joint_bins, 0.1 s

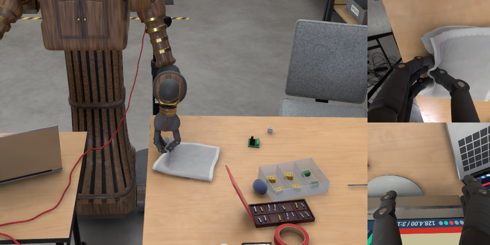R joints 47 22 58 16 -107 -102, 661 -452 115, 0 0 -100, 0 100 0, 126, tips 0 -75 145, 23 74 147, 0 74 147, -23 74 147. L joints 11 15 105 19 -112 -98, 504 303 35, 6 -5 -100, 22 97 -3, 1, tips 0 11 145, 23 0 145, 0 -8 149, -23 4 145. Torso joints 709. Camera 1901 248 1085, -83 7 -56, 7 100 3

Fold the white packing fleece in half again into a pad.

128 128 128 128 128 128 255 128 128 128 128 128 128 128 128 128 128 128 128 131 138 125 150 129 134 0 128 128 128 128 128 128 128 128 128 128 128 128 128
